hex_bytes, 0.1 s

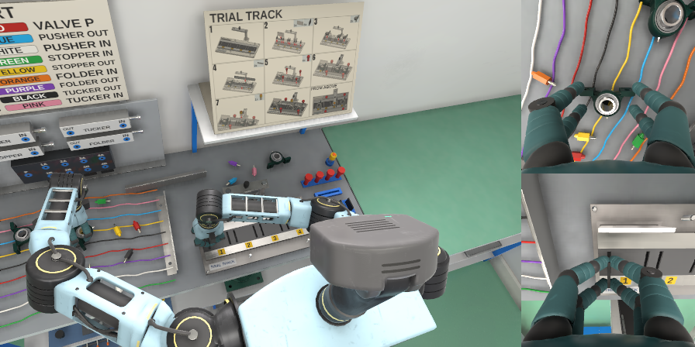R 0 1047 408, 1 100 0, 95 -1 32, 0, tips 19 -5 130, 19 8 130, -19 7 130, -19 -6 130. L -387 1053 410, -16 98 -13, -64 0 77, 64, tips 19 40 131, 19 -40 131, -19 -40 131, -19 40 131. Base. Camera 1107, 13 84 52, 99 -15 0

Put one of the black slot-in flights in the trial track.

804804823800800800FFF8008008008008008008008008008008008008008008008008008006DB800800800800800800800800800800800800800800800
